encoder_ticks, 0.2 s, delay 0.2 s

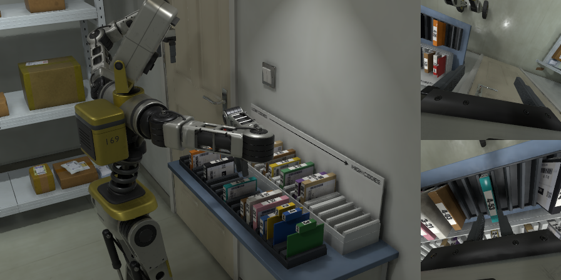R joints 92 66 -98 137 78 -83 79, 332 -225 124, 14 -2 -99, 12 99 0, 29. L joints 144 62 -113 92 116 -114 31, 380 360 396, 0 0 -100, 0 100 0, 110. Torso joints 482. Base. Camera -590 -1447 941, 50 76 -41, 83 -56 -3
3094,2798,931,3604,2930,1099,2944,29,3691,2752,757,3094,3367,748,2395,110,482,0,0,2048

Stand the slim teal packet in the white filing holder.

3067,2791,910,3612,2891,1118,2964,29,3691,2751,757,3093,3367,747,2395,110,481,0,0,2048
